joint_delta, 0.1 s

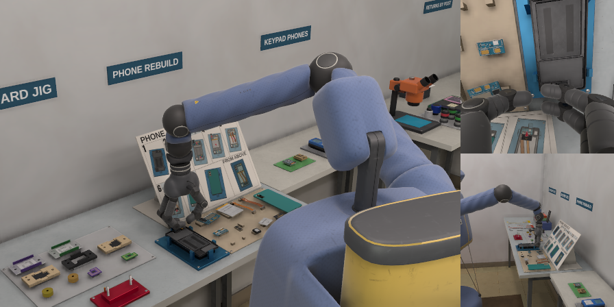R joints 114 5 -117 87 -69 25 69, 794 104 28, 0 -4 -100, -21 98 -4, 12, tips 0 -19 159, 15 14 158, -15 17 160. Torso joints 464. Base. Camera -699 554 935, 85 -34 -40, -37 -93 1

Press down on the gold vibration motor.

R515515509521487500507512t500496500i500520511m500504500 B500500500
